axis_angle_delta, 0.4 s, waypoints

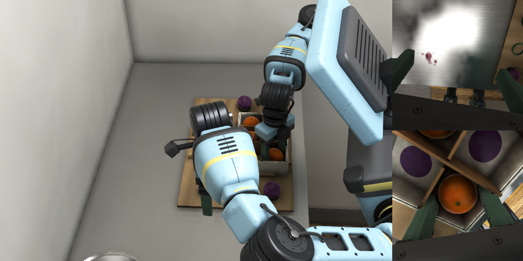R 374 -167 970, -1 -1 -100, -60 -80 1, 56. L 467 174 1158, 0 0 -100, 0 -100 0, 110. Base. Camera 249 972 2074, 22 -71 -66, -97 -24 -6

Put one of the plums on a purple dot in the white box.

right position: 0.0 0.0 0.0; rotation: -0.71 0.36 -0.60 0.1; gripper: 6.4
left position: 0.0 0.0 0.0
